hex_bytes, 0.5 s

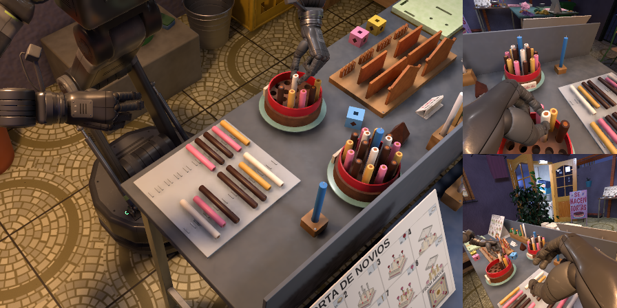R -215 775 749, 47 61 64, 88 -28 -37, 24, tips 15 27 124, 23 66 126, 7 66 125, -10 40 66, -21 39 60. L 176 972 1021, -46 80 -40, -63 3 78, 2, tips 16 -34 124, 16 -59 125, 7 -45 63, -10 -43 56, -21 -39 52. Base. Camera 1932, 0 79 62, 100 0 0

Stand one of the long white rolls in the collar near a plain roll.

800800800800800800C088008008008008008008008008008008008008008008008018037F1800800800EA07F586D8127F3781813800800800800800800800800800800800800
